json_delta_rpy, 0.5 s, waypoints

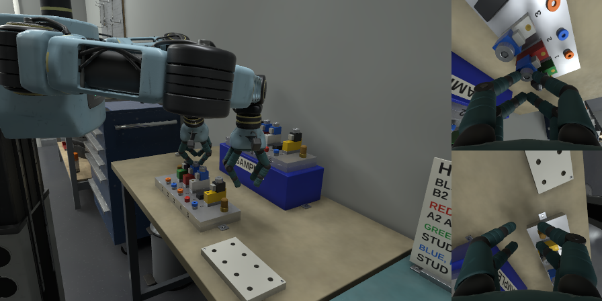R 466 -101 990, 0 0 -100, -100 4 0, 32, tips 19 -24 131, 19 24 131, -19 24 131, -19 -23 131. L 372 144 969, 9 35 -93, -97 25 0, 15, tips 19 15 130, 19 -16 131, -19 -6 127, -19 7 127. Base. Camera 264 -788 1288, 20 93 -30, 98 -21 2

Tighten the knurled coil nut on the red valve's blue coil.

{"right": {"position": {"x": 0.2, "y": 1.3, "z": 0.1}, "rotation": {"roll": -0.1, "pitch": 0.0, "yaw": 0.0}, "thumb": {"thumb_x": 0.0, "thumb_y": 0.1, "thumb_z": 0.0}, "index": {"index_x": 0.0, "index_y": 0.2, "index_z": -0.1}, "middle": {"middle_x": 0.0, "middle_y": 0.0, "middle_z": -0.6}, "ring": {"ring_x": 0.0, "ring_y": -0.5, "ring_z": -0.6}}, "left": {"position": {"x": 9.6, "y": -3.8, "z": 0.5}, "rotation": {"roll": 0.6, "pitch": -0.2, "yaw": -42.1}, "grip": 0.17, "thumb": {"thumb_x": 0.0, "thumb_y": 2.7, "thumb_z": 0.1}, "index": {"index_x": 0.0, "index_y": -2.4, "index_z": -0.1}, "middle": {"middle_x": 0.0, "middle_y": -2.2, "middle_z": 0.2}, "ring": {"ring_x": 0.0, "ring_y": 2.2, "ring_z": 0.2}}, "base": {"forward": 0.1, "left": 0.1, "turn_left": 0.0}}
